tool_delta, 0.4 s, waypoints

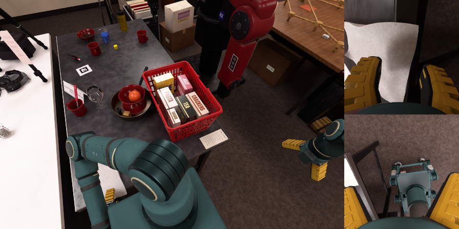R 449 565 191, 0 100 0, 42 0 -91, 87. L -277 853 108, -21 65 73, 19 76 -62, 52. Camera 1612, 0 82 57, 100 0 0

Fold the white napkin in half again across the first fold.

R500500501 L498487515500500500503
